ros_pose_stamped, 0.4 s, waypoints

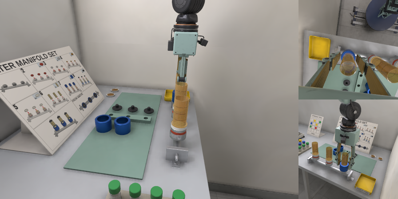R 550 -429 108, 0 0 -100, -3 100 0, 72. Camera 582 267 389, 13 -90 -43, -99 -15 2
pose: {position: {x: 0.5502, y: -0.4291, z: 0.1082}, orientation: {x: -0.013, y: 1.000, z: -0.001, w: 0.000}}
gripper: {position: 0.0718}

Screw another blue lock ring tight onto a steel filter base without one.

pose: {position: {x: 0.5499, y: -0.4289, z: 0.1600}, orientation: {x: -0.202, y: 0.979, z: -0.001, w: 0.001}}
